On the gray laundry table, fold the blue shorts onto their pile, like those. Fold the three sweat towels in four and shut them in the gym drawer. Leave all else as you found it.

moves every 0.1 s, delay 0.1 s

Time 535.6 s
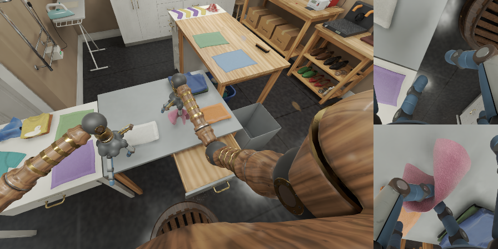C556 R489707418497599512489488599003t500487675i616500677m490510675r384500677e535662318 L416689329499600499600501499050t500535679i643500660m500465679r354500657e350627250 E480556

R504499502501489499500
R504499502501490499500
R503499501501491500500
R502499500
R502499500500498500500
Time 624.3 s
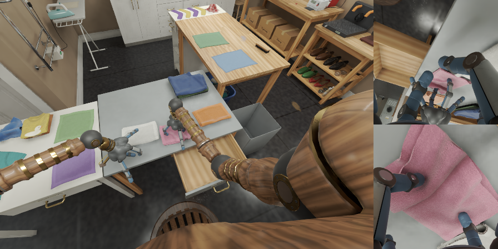C556 R485737394500600501404500474098t500462679i646500658m500579678r355500658e541669305 L427710339540591514408540503020t500520679i644500659m500480679r354500657e340609252 E480556

R501504498t500505500
Rt500505500
Rt500505500
R501505498t500505500
Rt500505500
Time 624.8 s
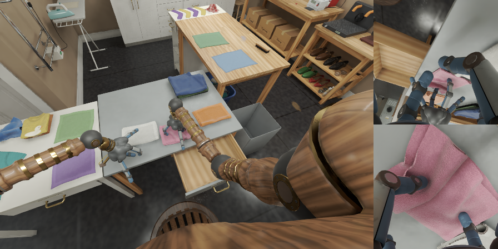C556 R485737394500600501404500474091t500469679i646500658m501579678r355500658e541669306 L427710339540591514408540503020t500520679i644500659m500480679r354500657e340609252 E480556

R501504498t500501500
Rt500511494i497500503m499478499r501500501
Rt500522487i492500506m499458494r505500504
Rt500529481m500446486r508500507
Rt500524487i492500506m500456486r508500507
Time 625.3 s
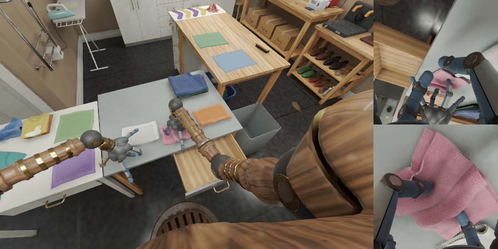C556 R485737394500600501404500474060t500483673i643500660m500563677r357500660e541669305 L427710339540591514408540503020t500520679i644500659m500480679r354500657e340609252 E480556

R502502499t500518494i492500506m500474490r508500506
R502501499t500515497i492500505m500482494r508500506
R501502499t500516494i492500505m501479492
R501504499t500518491i492500505m501475489r501500501
Rt500520489i492500505m501472487r501500500 L501500500
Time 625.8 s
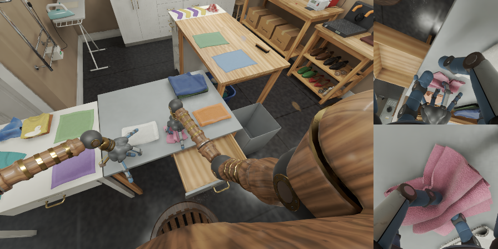C556 R485739394500600501403501474014t500503669i629500670m499536673r370500670e541669305 L427710339540591514408540503020t500520679i644500659m500480679r354500657e340609252 E480556

Rt500520488i491500505m501470486
Rt500522487i491500504m501468484r501500501
Rt500523488i493500503m501466483r505500503
R500505498t500523487m501464482
R499505497t500521485m500462479r502500501
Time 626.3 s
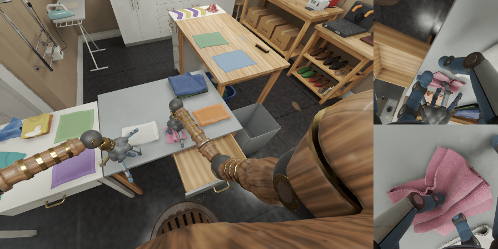C556 R485738395500600501403500474011t500511673i617500676m500541677r374500673e541669306 L427711339540591514408540503020t500520679i644500659m500480679r354500657e340609252 E480556

R499505497t500520484m501459477r502500501
Rt500520484r502500501
R500504498
Rr502500501
R500503497r502500501
hold
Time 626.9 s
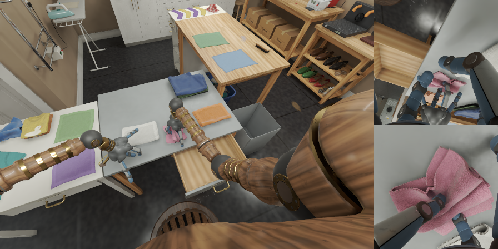C556 R485737395500600501403500474010t500512672i616500677m499542677r377500674e541669306 L427710339540591514408540503020t500520679i644500659m500480679r354500657e340609252 E480556

Rr502500501
R501504498
hold
Rr501500500
hold
Rr502500500
R501503498r503500501
Rr504500501
R501504498
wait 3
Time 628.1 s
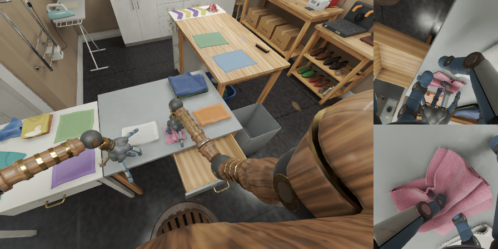C556 R485737394500600501403500474011t500512672i616500677m499542677r385500677e541669305 L427710339540591514408540503020t500520679i644500659m500480679r354500657e340609252 E480556

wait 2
R501503498t500511492i503500499m501464482r496500499
Rt500482507i513500493m501492496r487500494
Rt500450513i521500488m501528502r478500488
Rt500422509i522500486m501542501r479500486
Rt500414498i518500487m500548501r484500489
Rt500435492m500538497r489500491
Rt500460489m500524496
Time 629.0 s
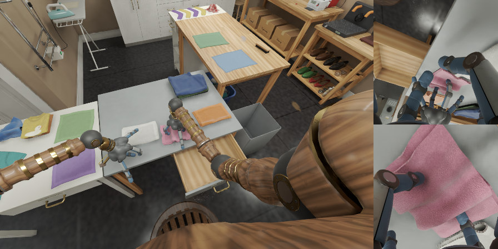C556 R485737395501600501404501474112t500445682i640500662m500576679r360500663e541669306 L427710339540591514408540503020t500520679i644500659m500480679r354500657e340609252 E480556

Rm500517497
Rt500493498i501500499m500510499r496500497
Rt500504504m500503500
R500501498t500514506m500497502r498500498
R500502498t500524506i496500503m500475504r503500503
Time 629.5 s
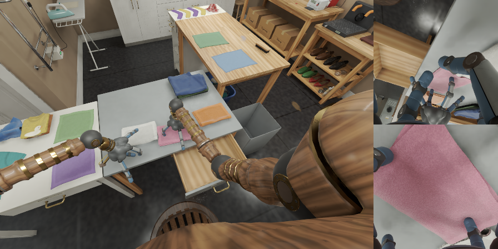C556 R485738394500600500403500474173t500406673i645500658m500598676r355500658e541669305 L427710339540591514408540503020t500520679i644500659m500480679r354500657e340609251 E480556

R501503499t500533501i493500506m500455501r507500506
Rt500539495i492500506m500438494r507500506
R502505499i492500506m500449492r508500506
Rt500517496i492500506m500472493r508500506
Rt500520497i492500505m500483495r508500506
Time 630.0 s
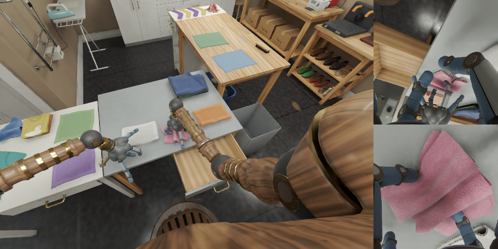C556 R485738394500600500404500474071t500453674i637500664m500543674r362500664e541669305 L427711339540591514408540503020t500520679i644500659m500480679r354500657e340609252 E480556

R501501499t500512500i492500505m500497501r508500505
R501502498t500504503i492500505m500505505r508500505
R501502499t500498504i492500505r508500505
R501504499t500497504i491500505m500509505r508500505
Rt500498503m500508505r504500502
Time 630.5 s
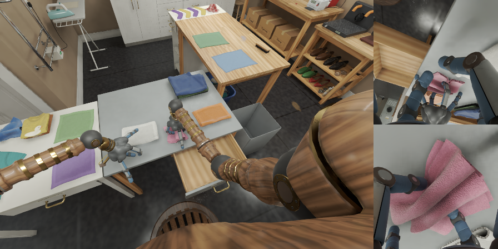C556 R485739394501600501403501474046t500467674i625500672m500533673r374500672e541669305 L427710339540591514408540503020t500520679i644500659m500480679r354500657e340609252 E480556

R501504499t500498503i501500500r498500499
R501504499t500497503i507500496m500508505r495500496
Ri510500494r492500495
R501504499i511500494r491500494
R501503499i510500494r491500494
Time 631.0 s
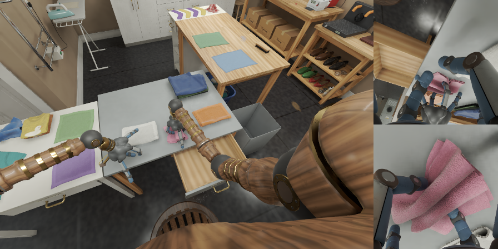C556 R485738394501600501403501474045t500469676i628500671m500533674r372500671e541669306 L427711339540591514408540503020t500520679i644500659m500480679r354500657e340609252 E480556

Ri507500495r492500494
R501503498i505500496m500508504r493500495
Ri505500496r495500496
Ri504500497r496500497
R502503499i503500497r497500498
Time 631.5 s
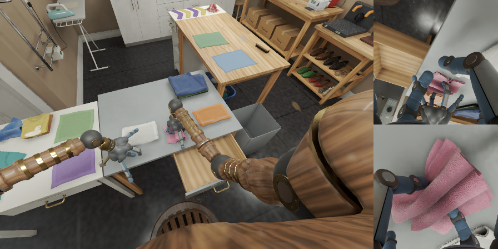C556 R485738394501600501403501474047t500468677i638500664m500534675r362500664e541669305 L427710339540591514408540503020t500520679i644500659m500480679r354500657e340609252 E480556

hold
Ri502500498r499500499
Rt500498502r499500499
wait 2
R501504498t500498501m500506503
hold
